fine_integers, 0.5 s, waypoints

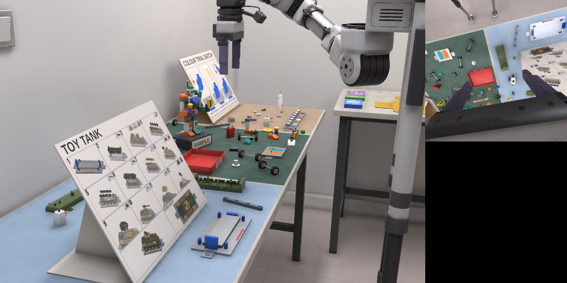R 578 110 338, 0 0 -100, -5 100 0, 110. Base. Camera 167 1378 520, 33 -90 -28, -94 -34 1
57825,10983,33781,719,-31398,25,11000,0,0,0

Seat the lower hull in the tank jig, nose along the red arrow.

61119,13884,17271,1317,-31387,-17,11000,-3,0,0
